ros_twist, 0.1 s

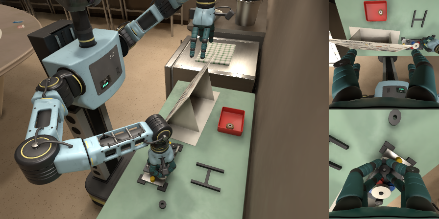R 449 -237 61, 0 0 -100, -83 -56 0, 8, tips 19 -12 131, 19 12 131, -19 12 131, -19 -12 131. L 491 88 402, 0 0 -100, 0 -100 0, 112, tips 19 66 131, 19 -66 131, -19 -66 131, -19 66 131. Base. Camera 640 -609 729, -30 68 -67, 93 37 -5

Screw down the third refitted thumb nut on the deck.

right_twist: {linear: {x: -0.002, y: -0.001, z: 0.005}, angular: {x: 0.00, y: 0.00, z: -0.64}}
right_gripper: {position: 0.000}
right_thumb: {thumb_x: 0.000, thumb_y: 0.025, thumb_z: 0.000}
right_index: {index_x: 0.000, index_y: -0.025, index_z: 0.000}
right_middle: {middle_x: 0.000, middle_y: -0.025, middle_z: 0.000}
right_ring: {ring_x: 0.000, ring_y: 0.025, ring_z: 0.000}
left_twist: {linear: {x: 0.000, y: 0.000, z: 0.000}, angular: {x: 0.00, y: 0.00, z: 0.00}}
left_gripper: {position: 0.112}
left_thumb: {thumb_x: 0.000, thumb_y: 0.000, thumb_z: 0.000}
left_index: {index_x: 0.000, index_y: 0.000, index_z: 0.000}
left_middle: {middle_x: 0.000, middle_y: 0.000, middle_z: 0.000}
left_ring: {ring_x: 0.000, ring_y: 0.000, ring_z: 0.000}
cmd_vel: {linear: {x: 0.000, y: 0.000}, angular: {z: 0.00}}
